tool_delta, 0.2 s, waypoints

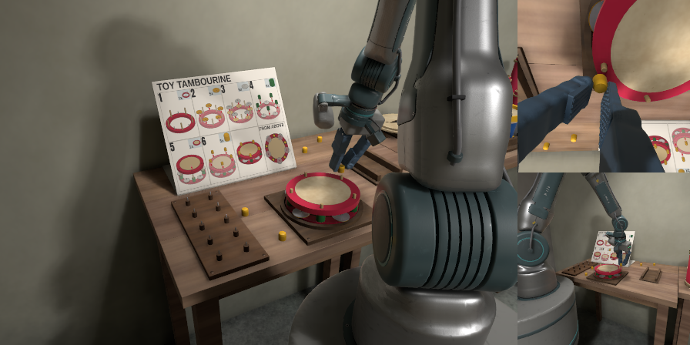R 182 408 793, -19 96 22, -96 -13 -24, 15. Camera 491, -1 48 88, 100 1 0

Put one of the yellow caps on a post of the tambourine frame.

R511502499500500500499
